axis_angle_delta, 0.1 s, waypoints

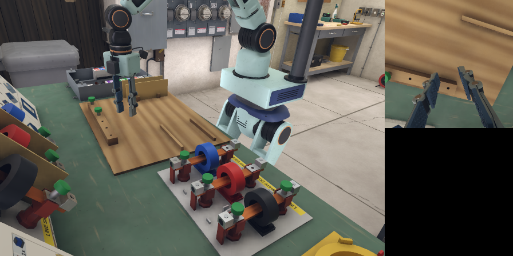R 546 -47 116, -1 1 -100, -47 88 1, 41. Base. Camera 816 727 491, -50 -72 -48, -83 55 5

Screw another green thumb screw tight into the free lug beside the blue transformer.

position: 2.1 -6.0 -0.5; rotation: -0.03 -0.01 1.00 17.5
base: 0.0 0.0 0.0
